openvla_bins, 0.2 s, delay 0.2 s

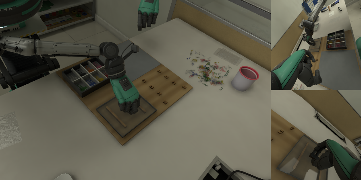R -28 59 700, -14 64 76, 67 62 -40, 16, tips 15 32 124, 24 63 125, 6 63 125, -10 41 66, -22 39 60. L 23 -260 794, -13 64 75, 18 -73 66, 16, tips 17 -25 106, 17 -69 108, 7 -43 74, -10 -40 66, -21 -39 59. Camera 609, 13 -64 -75

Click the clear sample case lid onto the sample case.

128 128 128 128 128 128 0 128 129 127 128 127 128 128 129 128 128 128 128 128 128 128 128 128 128 128 128 128 44 128 128 128 128 128 128 128 128 128 128 128 128 128 128 128
